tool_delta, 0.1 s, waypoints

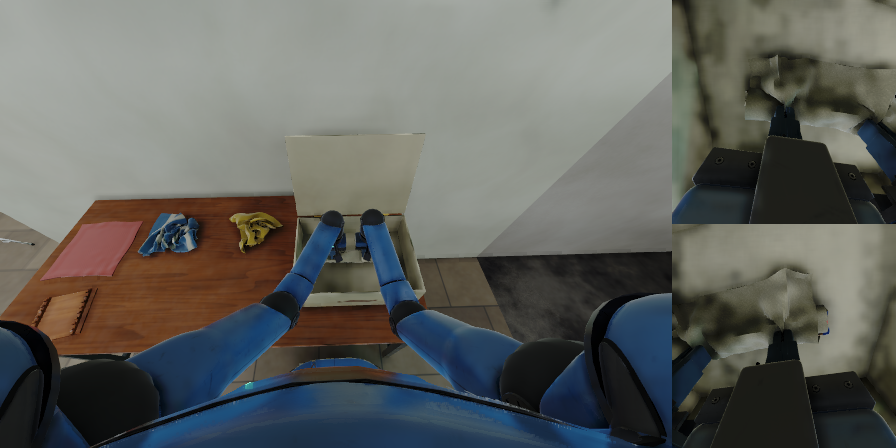R 119 806 449, 0 100 0, 100 0 3, 2. L -10 806 443, 0 100 0, 100 0 3, 2. Base. Camera 874, 0 80 60, 100 0 0

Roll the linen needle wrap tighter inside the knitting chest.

R499500487500500500501 L500500487500500500498 B500500500
